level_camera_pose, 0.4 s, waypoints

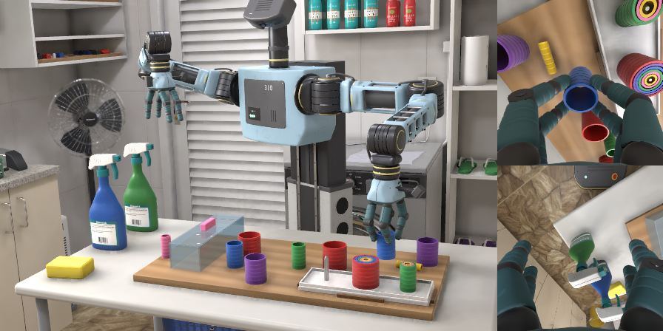R -269 246 1923, 0 100 0, 61 0 -79, 112, tips 19 -66 131, 19 66 131, -19 66 131, -19 -66 131. L 294 469 1377, 0 100 0, -68 0 -73, 20, tips 19 19 130, 19 -18 130, -19 -19 131, -19 20 130. Base. Camera 1414, -1 21 98, 100 4 0
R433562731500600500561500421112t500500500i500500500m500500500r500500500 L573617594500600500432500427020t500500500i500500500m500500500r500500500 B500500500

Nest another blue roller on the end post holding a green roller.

L577605573500600500429500430005t499492497i500513495m500514495r500486495
